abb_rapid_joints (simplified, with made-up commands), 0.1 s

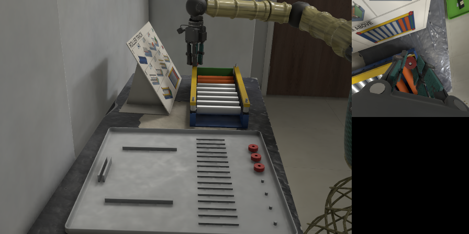R joints 121 84 65 102 -86 -96 59, 616 -631 875, 0 0 -100, -67 -74 0, 25. Torso joints 480. Base. Camera 720 989 1335, -1 -91 -41, -100 1 1
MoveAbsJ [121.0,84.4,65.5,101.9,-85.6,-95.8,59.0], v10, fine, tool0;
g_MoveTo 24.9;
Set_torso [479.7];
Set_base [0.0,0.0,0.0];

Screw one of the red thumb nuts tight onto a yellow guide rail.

MoveAbsJ [117.7,84.5,69.1,101.8,-85.8,-96.3,84.5], v150, fine, tool0;
g_MoveTo 0.0;
